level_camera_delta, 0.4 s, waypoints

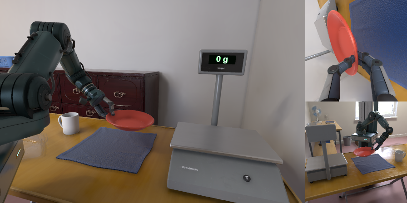R -172 217 676, 69 70 -20, -67 72 20, 0, tips 0 -7 121, 10 4 122, -10 4 122. Camera 360, 1 23 97, 100 -2 0

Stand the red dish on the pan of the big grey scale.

R633466463498500496501t500523486i500483490m500483490
